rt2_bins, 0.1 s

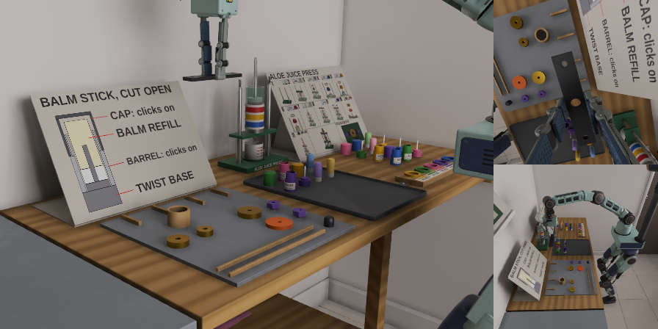R 659 206 317, 1 1 -100, 100 -1 1, 31. Base. Camera -271 1115 441, 65 -72 -26, -74 -67 1

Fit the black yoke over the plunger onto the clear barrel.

0 127 127 140 128 128 128 208 128 128 128
